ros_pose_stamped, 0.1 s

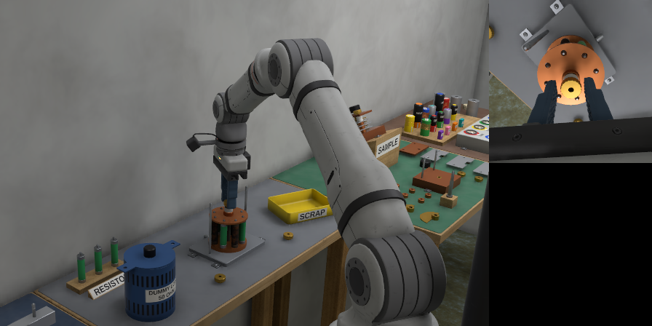R 553 -459 927, 0 0 -100, 71 -70 0, 32. Camera -109 852 1603, 40 -84 -37, -90 -44 4
pose: {position: {x: 0.5535, y: -0.4592, z: 0.9266}, orientation: {x: 0.922, y: 0.387, z: 0.000, w: 0.002}}
gripper: {position: 0.0315}

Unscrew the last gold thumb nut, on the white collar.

pose: {position: {x: 0.5537, y: -0.4593, z: 0.9269}, orientation: {x: 0.991, y: 0.137, z: 0.000, w: 0.001}}
